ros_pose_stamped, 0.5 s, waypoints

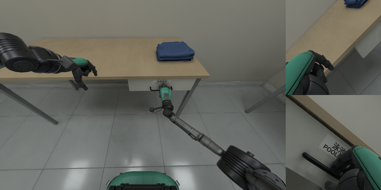R 699 -134 679, 84 3 -53, 53 1 85, 15, tips 15 33 124, 21 62 125, 4 63 125, -12 61 121, -27 63 109. L 519 234 923, 14 -3 -99, -96 23 -14, 47, tips 15 -5 125, 15 -89 126, 6 -44 74, -10 -40 66, -21 -39 59. Base. Head 0 35. Camera 188 0 1197, 66 0 -75, 0 -100 0
right_pose: {position: {x: 0.6986, y: -0.1337, z: 0.6792}, orientation: {x: 0.610, y: 0.628, z: 0.349, w: 0.333}}
right_gripper: {position: 0.0146}
right_thumb: {thumb_x: 0.0151, thumb_y: 0.0325, thumb_z: 0.1241}
right_index: {index_x: 0.0209, index_y: 0.0616, index_z: 0.1255}
right_middle: {middle_x: 0.0038, middle_y: 0.0626, middle_z: 0.1251}
right_ring: {ring_x: -0.0124, ring_y: 0.0611, ring_z: 0.1214}
right_little: {little_x: -0.0273, little_y: 0.0630, little_z: 0.1094}
left_pose: {position: {x: 0.5187, y: 0.2339, z: 0.9227}, orientation: {x: -0.619, y: 0.782, z: -0.056, w: 0.043}}
left_gripper: {position: 0.0467}
left_thumb: {thumb_x: 0.0151, thumb_y: -0.0045, thumb_z: 0.1248}
left_index: {index_x: 0.0153, index_y: -0.0889, index_z: 0.1256}
left_middle: {middle_x: 0.0064, middle_y: -0.0436, middle_z: 0.0739}
left_ring: {ring_x: -0.0100, ring_y: -0.0401, ring_z: 0.0660}
left_little: {little_x: -0.0213, little_y: -0.0394, little_z: 0.0595}
base: {forward: 0.0000, left: 0.0000, turn_left: 0.000}
head: {pan: 0.000, tilt: 0.612}

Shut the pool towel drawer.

right_pose: {position: {x: 0.6956, y: -0.1347, z: 0.6797}, orientation: {x: 0.610, y: 0.628, z: 0.349, w: 0.333}}
right_gripper: {position: 0.0299}
right_thumb: {thumb_x: 0.0151, thumb_y: 0.0259, thumb_z: 0.1241}
right_index: {index_x: 0.0210, index_y: 0.0673, index_z: 0.1252}
right_middle: {middle_x: 0.0039, middle_y: 0.0759, middle_z: 0.1260}
right_ring: {ring_x: -0.0124, ring_y: 0.0681, ring_z: 0.1215}
right_little: {little_x: -0.0273, little_y: 0.0705, little_z: 0.1093}
left_pose: {position: {x: 0.5187, y: 0.2339, z: 0.9229}, orientation: {x: -0.619, y: 0.782, z: -0.056, w: 0.043}}
left_gripper: {position: 0.0462}
left_thumb: {thumb_x: 0.0151, thumb_y: -0.0046, thumb_z: 0.1248}
left_index: {index_x: 0.0153, index_y: -0.0891, index_z: 0.1256}
left_middle: {middle_x: 0.0063, middle_y: -0.0433, middle_z: 0.0735}
left_ring: {ring_x: -0.0099, ring_y: -0.0406, ring_z: 0.0659}
left_little: {little_x: -0.0214, little_y: -0.0394, little_z: 0.0592}
base: {forward: -0.0001, left: 0.0000, turn_left: 0.000}
